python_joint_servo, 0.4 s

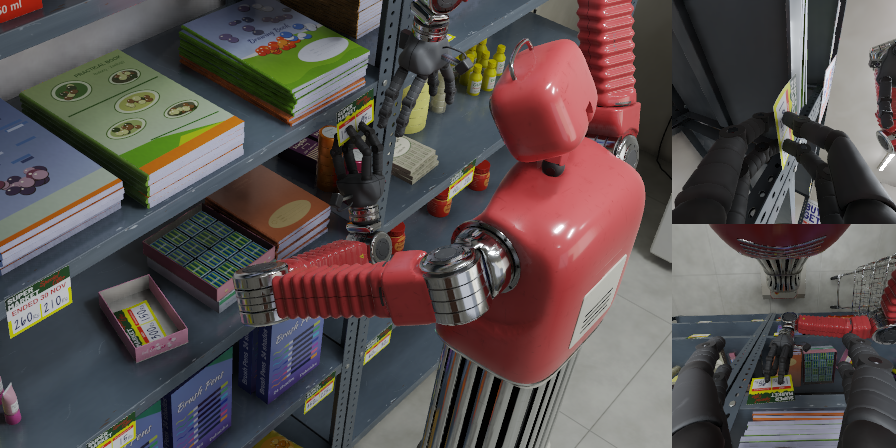R joints 162 13 -114 101 -23 84 157, 291 1 1357, 0 0 -100, 0 100 0, 126, tips 18 -74 147, 18 74 147, -18 74 147, -18 -74 147. L joints 64 20 -105 106 -95 -91 -91, 442 -29 1220, 44 -22 87, -90 -9 43, 0, tips 18 4 145, 18 -6 146, -18 -6 146, -18 4 146. Torso joints 507. Camera -472 1240 2294, 45 -62 -64, -76 -64 8
right.servo_j([2.835, 0.235, -1.989, 1.767, -0.400, 1.458, 2.748])
right.gripper.move(0.126)
right.move_thumb(0.018, -0.074, 0.147)
right.move_index(0.018, 0.074, 0.147)
right.move_middle(-0.018, 0.074, 0.147)
right.move_ring(-0.018, -0.074, 0.147)
left.servo_j([1.125, 0.353, -1.826, 1.844, -1.663, -1.592, -1.592])
left.gripper.move(0.000)
left.move_thumb(0.018, 0.004, 0.145)
left.move_index(0.018, -0.006, 0.146)
left.move_middle(-0.018, -0.006, 0.146)
left.move_ring(-0.018, 0.004, 0.146)
torso.move(0.507)

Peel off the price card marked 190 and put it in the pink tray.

right.servo_j([2.834, 0.235, -1.990, 1.768, -0.401, 1.457, 2.748])
left.servo_j([1.080, 0.383, -1.798, 2.082, -1.459, -1.559, -1.744])
left.move_thumb(0.018, -0.026, 0.124)
left.move_index(0.018, 0.039, 0.107)
left.move_middle(-0.018, 0.036, 0.108)
left.move_ring(-0.018, -0.039, 0.109)
